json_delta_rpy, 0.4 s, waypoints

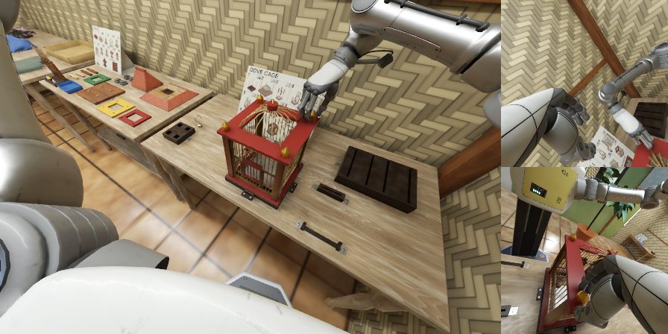R 645 -21 278, 0 1 -100, -67 74 1, 29, tips 15 28 134, 25 74 135, 7 73 135, -11 43 71. L 634 149 581, 22 -26 -94, -60 72 -34, 42, tips 14 -22 134, 25 -80 135, 7 -80 135, -11 -80 131. Base. Camera 130 25 584, 61 20 -77, 31 -95 0

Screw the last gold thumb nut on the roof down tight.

{"right": {"position": {"x": 0.8, "y": 0.9, "z": 0.0}, "rotation": {"roll": -0.7, "pitch": -0.1, "yaw": -1.5}, "grip": 0.15, "thumb": {"thumb_x": 1.0, "thumb_y": 9.2, "thumb_z": 0.0}, "index": {"index_x": 0.0, "index_y": -5.9, "index_z": 0.0}, "middle": {"middle_x": 0.0, "middle_y": -4.5, "middle_z": 0.0}, "ring": {"ring_x": 0.0, "ring_y": 0.0, "ring_z": 0.1}}, "left": {"position": {"x": 0.6, "y": 0.7, "z": -0.4}, "thumb": {"thumb_x": -0.4, "thumb_y": 0.0, "thumb_z": -0.1}, "ring": {"ring_x": 0.0, "ring_y": -0.6, "ring_z": 0.0}}}
